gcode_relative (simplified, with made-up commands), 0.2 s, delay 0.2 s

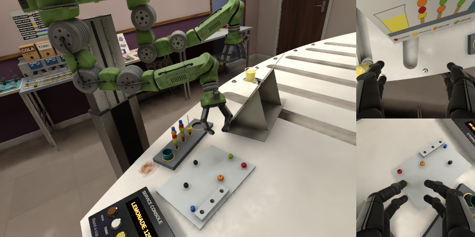R 584 -37 132, 36 -40 -84, -73 -69 2, 36, tips 19 -26 147, 18 26 147, -18 26 146, -18 -26 146. L 447 442 242, 0 0 -100, -28 -96 0, 126, tips 18 74 147, 18 -74 147, -18 -74 147, -18 74 147. Base. Camera 881 -604 595, -55 65 -52, 80 58 -14

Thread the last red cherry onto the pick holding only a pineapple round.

T1 G91 G1 X39.5 Y-8.4 Z-16.9 A-0.3 B0.4 C7.8 S35.8
